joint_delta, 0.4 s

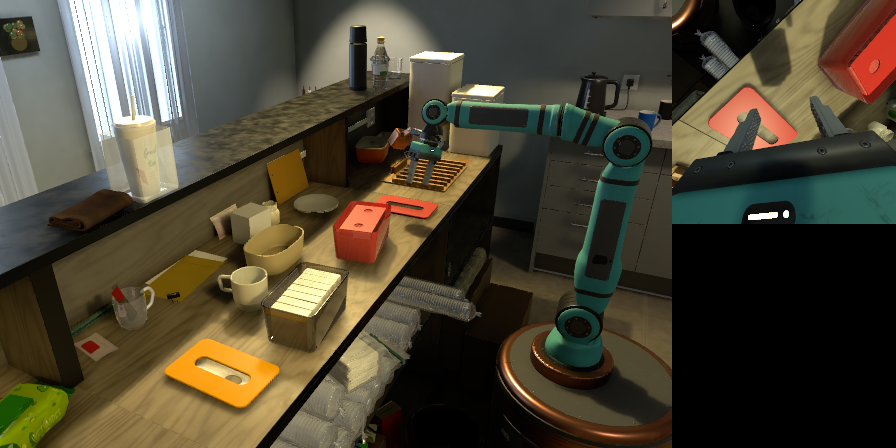R joints -1 -7 98 17 80 24, 617 73 152, 13 29 -95, 40 86 32, 70. Base. Camera 90 1648 774, 42 -80 -43, -89 -46 -2

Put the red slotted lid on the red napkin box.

R531524470397576328500 B500500500
